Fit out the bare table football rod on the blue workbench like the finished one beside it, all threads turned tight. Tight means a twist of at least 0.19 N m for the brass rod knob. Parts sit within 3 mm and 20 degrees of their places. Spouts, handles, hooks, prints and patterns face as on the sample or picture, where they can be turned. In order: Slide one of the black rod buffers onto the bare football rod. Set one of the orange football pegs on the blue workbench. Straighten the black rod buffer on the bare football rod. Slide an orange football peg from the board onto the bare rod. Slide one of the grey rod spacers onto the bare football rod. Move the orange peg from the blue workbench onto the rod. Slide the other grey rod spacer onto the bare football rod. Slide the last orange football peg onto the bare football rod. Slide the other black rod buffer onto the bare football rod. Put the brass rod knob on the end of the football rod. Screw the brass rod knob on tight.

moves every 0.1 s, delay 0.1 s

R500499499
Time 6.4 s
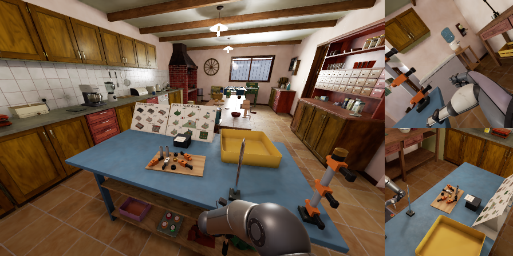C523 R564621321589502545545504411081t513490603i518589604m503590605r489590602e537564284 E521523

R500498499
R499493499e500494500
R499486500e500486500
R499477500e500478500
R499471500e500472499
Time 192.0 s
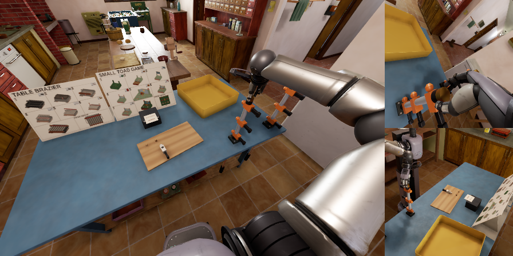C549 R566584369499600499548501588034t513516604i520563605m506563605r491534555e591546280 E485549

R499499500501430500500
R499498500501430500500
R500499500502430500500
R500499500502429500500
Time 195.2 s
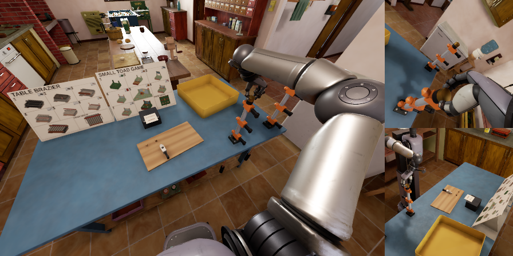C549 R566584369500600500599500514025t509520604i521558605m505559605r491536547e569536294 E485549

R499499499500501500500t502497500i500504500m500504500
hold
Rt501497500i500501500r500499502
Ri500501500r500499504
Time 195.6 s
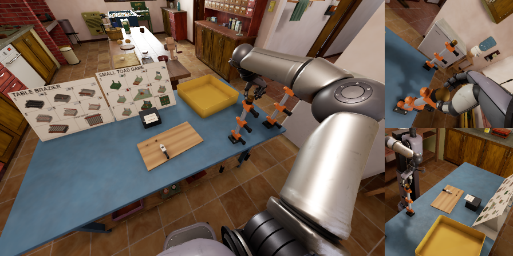C549 R566584369500600500599500512032t512517604i521562605m505562605r491536547e569536295 E485549

R499499499500493500500i499501500r500499504
R499499499500480500500m501500500r500499505
R499499499500464500500r500499504e530503480
R500499498500452500500r500500503
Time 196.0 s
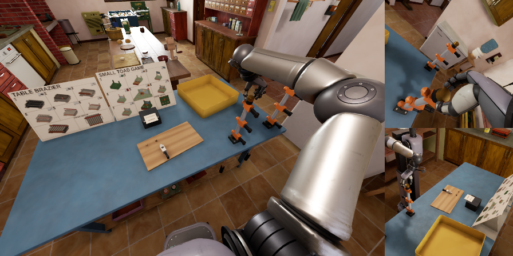C549 R566584370500600500597500524035t512515604i520563605m505563605r491534553e573536292 E485549

R499499498500447500500r500500502
R499498498501449500500
R498499499501460500500e531519480
R498499499501476500500
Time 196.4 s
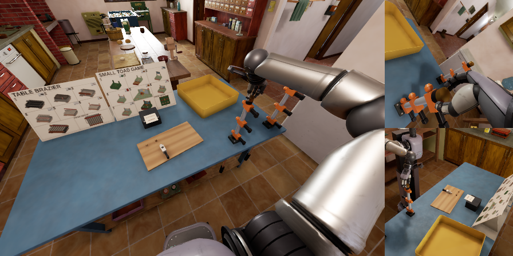C549 R566584370500600500569500573035t512515604i520563605m506563605r491534555e585541283 E485549

R498499500
hold
Rt500505500i500496500m500495500
hold
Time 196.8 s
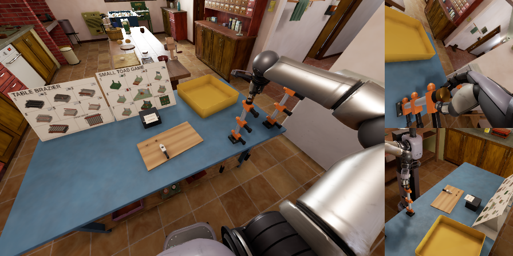C549 R566584370500600500557500582034t512515604i520563605m506562605r491534555e587542282 E485549

Rm500495500
Rt500504500i500496500m500500499
Rt500499500
Rt501500500i500501500m500499500
Rt501513497i499495499m499492498r500500499
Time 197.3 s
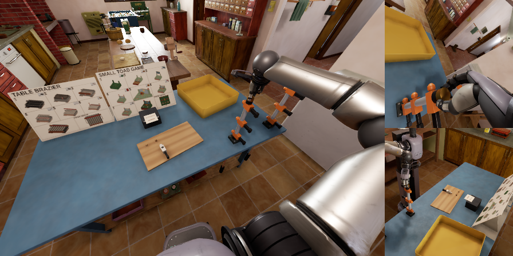C549 R566584370500600500557500582028t513519604i520558605m506560605r491534555e587542282 E485549

Rt502524492i499489497m499487496r500500497
R499499499500506500500t502525491i499488496m499487495
R499499499500517500500t502525491i499487496m500487495r500500498
R499499499500527500500t502525491m500486495r500500498
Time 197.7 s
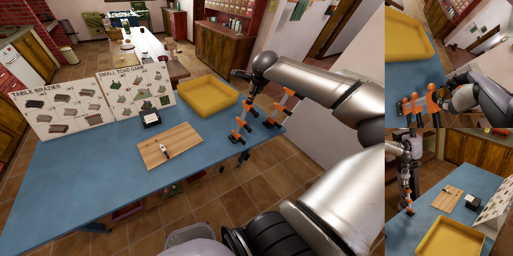C549 R566584370499600500562500578022t513522604i521557605m505557605r491534552e586541283 E485549

R499498499500534499500t503526491r500500498
R499498499500536499500t505528489i497487496m499485494r500500498e472488519
R500498498500537499500t507531487i497486496m499483493r500500498
R500498498500537500500t510532485i497485495m499481491r500501498
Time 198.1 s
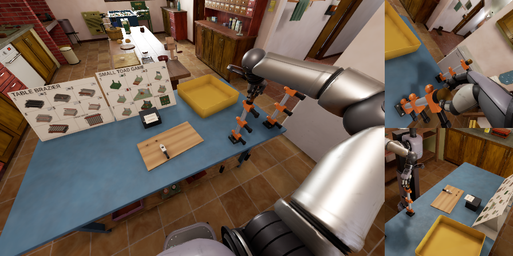C549 R566584370500600500587500549021t506523603i521555604m506558605r491534550e578537288 E485549

R500497497500538500500t513532485i497486495r500501498
R500497497500531500500t515532485r500501498
R500497497500520500500t516532485m497480491
hold
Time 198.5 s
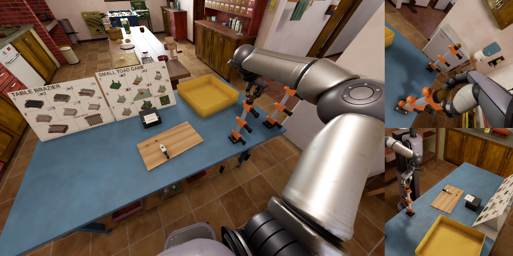C549 R566585369500600499599501516019t504524603i521554604m508558605r491535548e569536294 E485549

R500497496501504499500t518532485r500501499
hold
Rt519533484i496486495m495479490
R499497497500501500500
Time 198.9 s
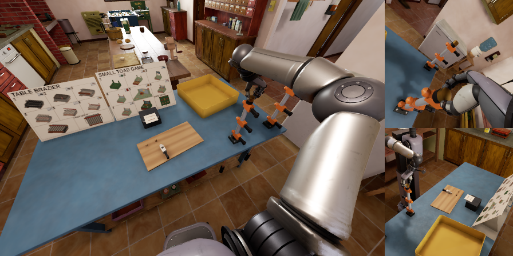C549 R566585369500600500599500513020t506524603i521554605m507558605r491536547e568536294 E485549

Rt519533484
Ri497485494m501483492
Rt513526490i498488496m502487495
Rt505509498i499496499m501496499
R500497498500500500500t499499500i500501500m499500500
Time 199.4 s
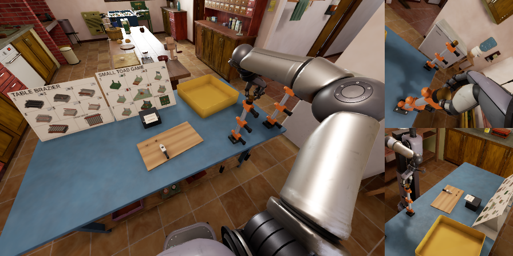C549 R565585370500600500599500514020t508523604i521556605m503556605r491536547e568536294 E485549

Rt500498500i499502500m499502500
R500498497500497500500t500497500i499503500m499503500
R499498498500488500500t501497500i499503500m499504500e512502493
R499499498500476500500t503494500i500506500m501505500r500499504
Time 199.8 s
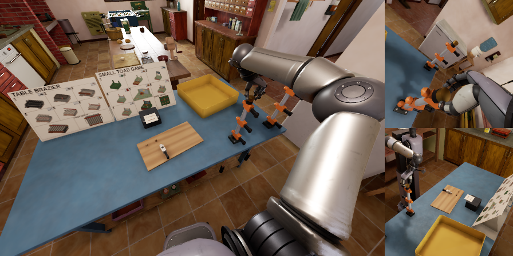C549 R566584370500600500599500515027t508520604i520559605m502560606r491536547e570536294 E485549

R499499499500464500500t504495500i500505500m502503499
R500499499500456500500t503497500i500502500m503501499r500500505
R499499499501455500500t502500501m502500500r500499505e537513476
R499499499501460500500
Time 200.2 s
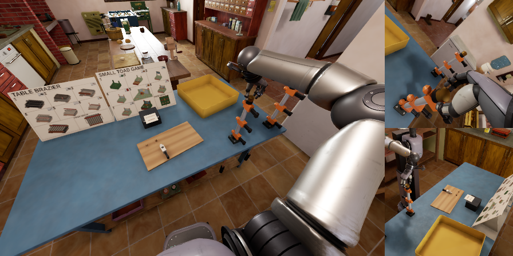C549 R566584370500600499585501552036t511515604i520564605m504563605r491535552e580538287 E485549

R498499499501473500500r500499503
hold
hold
Rt501505500i500496500m500496500
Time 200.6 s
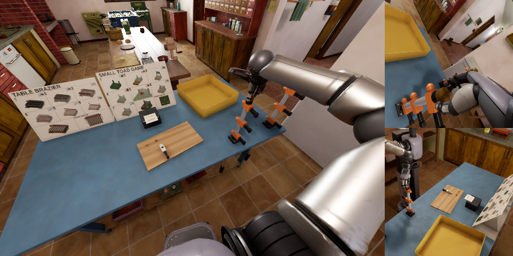C549 R565584370500600500566500575035t512515605i520563605m505563605r491534555e585541284 E485549

Rt501506500i500495500m500495500
R500499499500500500500t501506500i500495500m500495500
Rt500506500i500495500m500495500
Rt500501500i500495500m501500500
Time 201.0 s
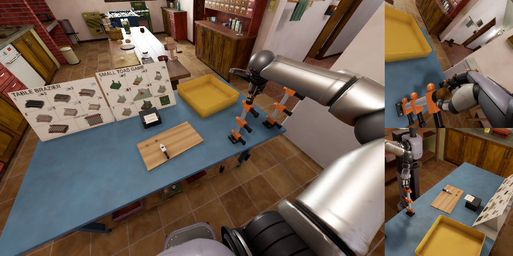C549 R566584370500600500566500576025t513520605i520558605m505558606r491534555e585541283 E485549

Rt500508497i499497499m500496498
Rt502522492i498491497m500490495r500500498
Rt503532486i498486495m499485493
R499498499500501500500t502526491i499489497m500488496r500500497
R499497499500510500500t502524491
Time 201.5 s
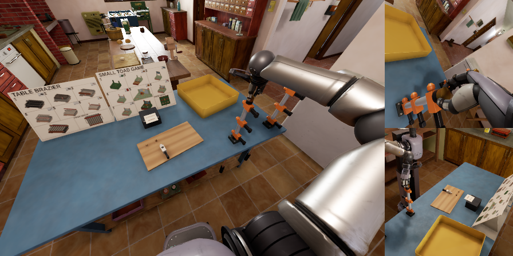C549 R566585369500600500566500575021t513523604i520556605m505557604r491534554e585541283 E485549

R499497499500520500500r500500498
R499497499500528499500t502525491r500500498
R499497499500531499500t504528489i498488497m499487495r500500498e477491516
R499497498500532500500t507531487i497487496m498485494r500500498
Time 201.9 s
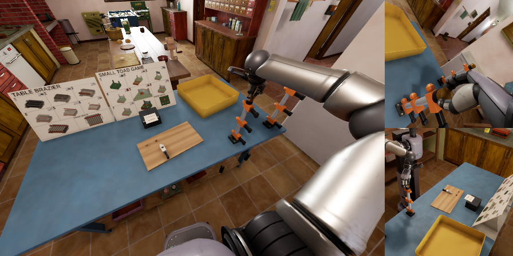C549 R566585370500600500580500560021t509523604i521555605m506558605r491534551e579537287 E485549

R500497498500532500500t510534484i497486495m498482492r500501498
R500497497500533500500t512534484i497487495r500501498
R500497496500531500500t515534484r500501498
R500497496500523500500
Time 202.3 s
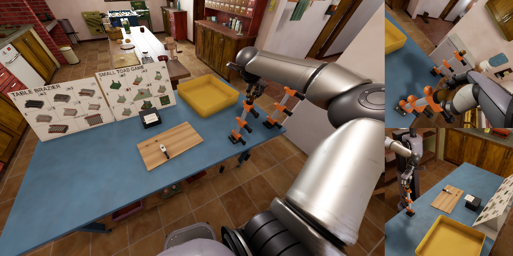C549 R566585370500600500596500528019t503524603i521553604m504558605r491535548e571536292 E485549

Rt519533484r500501499
hold
Rt521533484
hold
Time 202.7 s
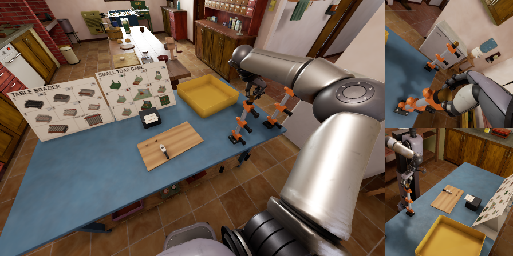C549 R565585370500600501599500514018t502525603i522553604m505558605r491536547e569536294 E485549

Rt522534483i496487495
Rt513518495i497493498m500490497
Rt498500500i500498500m500501501
Rt497499499i500499499m500503500
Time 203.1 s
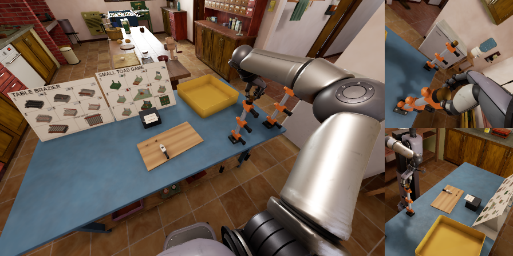C549 R566585369500600500599500514020t505524603i522556605m505557605r491536547e569536294 E485549

R499497498500500500500t498498499i500501499m500504500
R499497498500499500500t500497499i500502499m500505499
R499498498500498500500t503491500i500507500m500508500r500499502
R499497498t505490501i500510500m500509500r500499504
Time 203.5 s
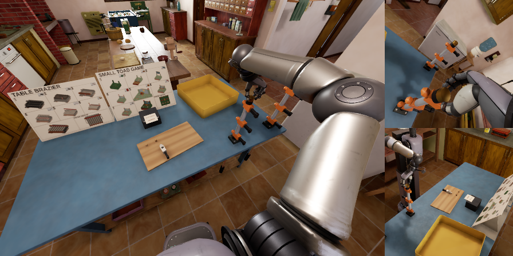C549 R566584370500600500599500514027t503520603i522558604m505562605r491536547e569536294 E485549

R499495499t507491502i498510501r500498505
R499489499t506495501i498506501m500502500r500499505
R499482499t504498501r500499504
R499474499t503499500i499500500e497496498
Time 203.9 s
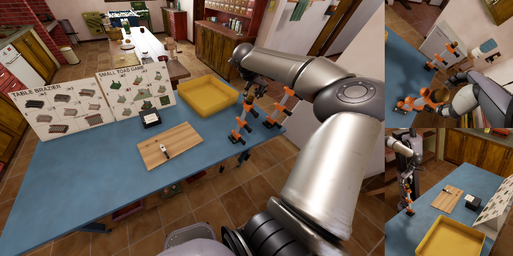C549 R566582370500600500599500515046t510510604i521569605m505569605r491534553e568535294 E485549

R499468499
R499468498r500500501
R499472499m501500500
R499480498
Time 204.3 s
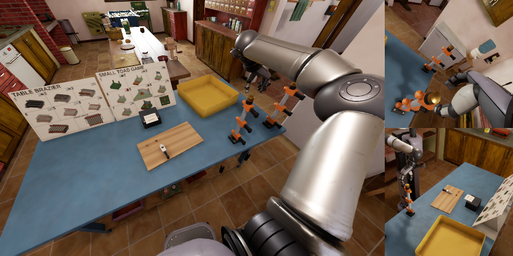C549 R566573370500600500599500515046t512510604i520569605m505569605r491533555e566533293 E485549

R499489499
hold
hold
hold
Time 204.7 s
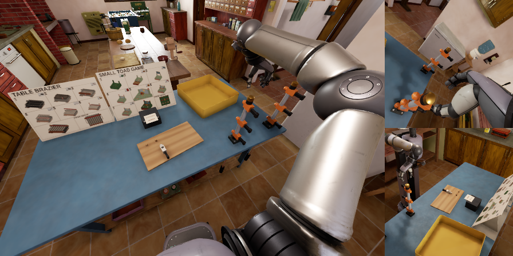C549 R566569370500600500599500515046t512510604i520568605m506569605r491534555e566532293 E485549

hold
hold
hold
hold
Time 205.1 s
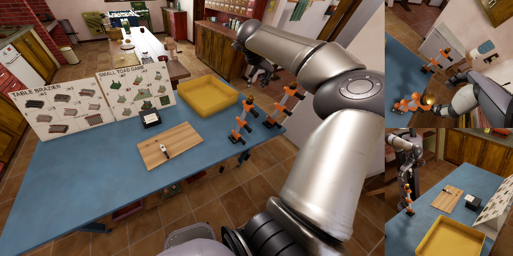C549 R566569370500600500599500515046t512510604i520568605m506569605r491534555e566532293 E485549

hold
hold
hold
hold
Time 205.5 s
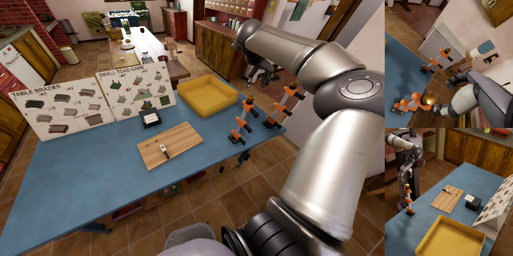C549 R566569370500600500599500515046t512510604i520568605m506569605r491534555e566532293 E485549

done
